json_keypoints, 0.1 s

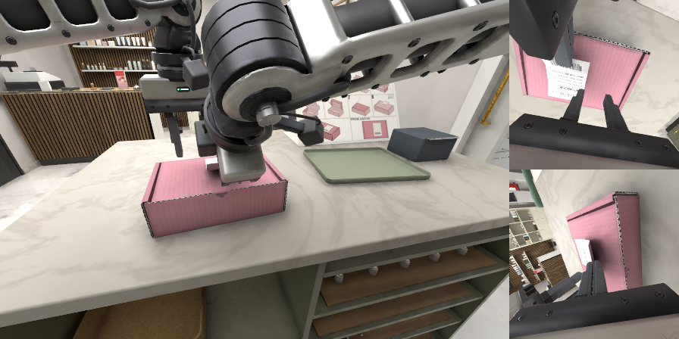R 431 -34 987, 74 7 -67, -66 -6 -74, 0. L 483 26 996, 11 2 -99, -10 100 1, 36. Base. Head -12 27. Camera 130 -18 1122, 87 -18 -45, -20 -98 0
{"right": {"points": [342.0, -42.0, 1067.1, 437.7, -33.3, 994.5, 424.3, -34.6, 979.5]}, "left": {"points": [469.7, 24.2, 1115.3, 480.0, 54.0, 996.3, 485.5, -1.5, 995.9]}, "base": [0.0, 0.0, 0.000], "head": [-0.202, 0.468]}

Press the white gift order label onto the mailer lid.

{"right": {"points": [339.4, -42.3, 1055.4, 435.2, -33.6, 982.9, 421.3, -35.0, 967.4]}, "left": {"points": [470.5, -12.3, 1108.2, 481.1, 17.3, 989.1, 486.6, -38.2, 988.9]}, "base": [0.1, 0.0, 0.000]}
